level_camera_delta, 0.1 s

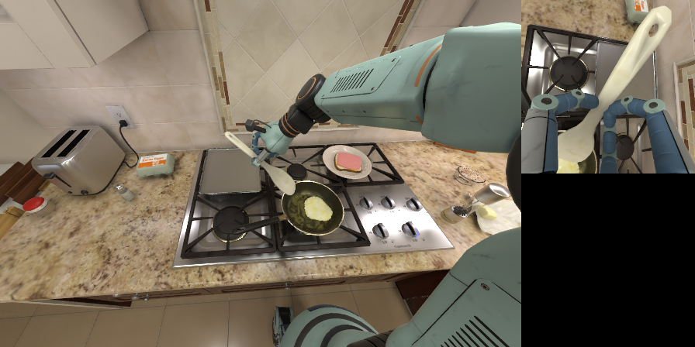R -14 387 395, -54 82 17, 35 4 94, 10, tips 0 -23 133, 5 6 132, -5 6 133. Base. Head 5 50. Camera 635, 0 77 64, 100 0 0

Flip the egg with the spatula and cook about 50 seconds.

R500500500500500500499t500520488i480485478m521485477 B500500500 E499500
